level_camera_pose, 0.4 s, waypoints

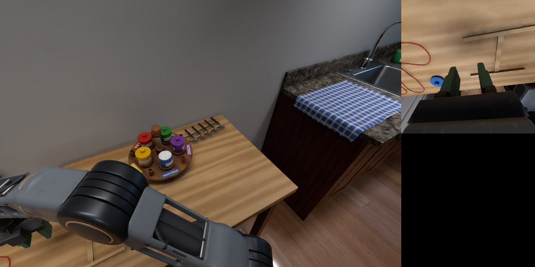R -454 553 199, 1 100 -1, 88 -1 48, 38. Base. Camera 660, 0 66 75, 100 0 0
R386638300501600499588499548038 B500500500

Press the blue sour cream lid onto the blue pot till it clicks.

R374643274501600499588500548038
